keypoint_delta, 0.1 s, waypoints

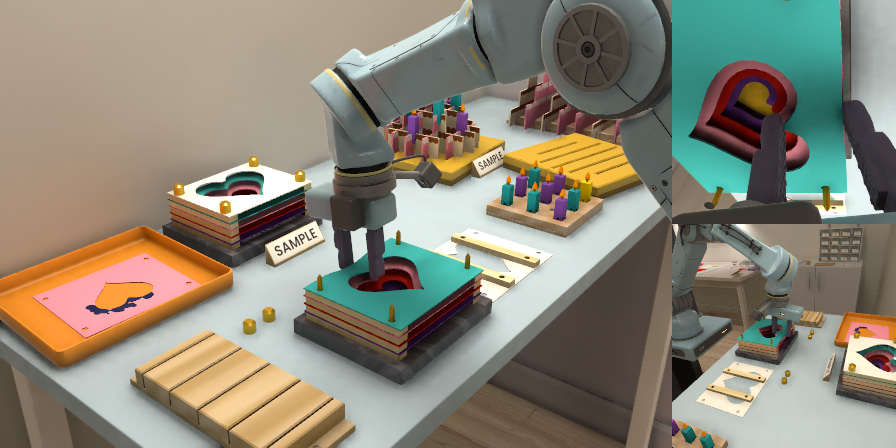R 36 396 735, 9 99 -8, -74 12 66, 35. Base. Camera 1264, -1 42 91, 100 2 0

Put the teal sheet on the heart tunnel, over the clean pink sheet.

R501499500506501494490502507 B499500500
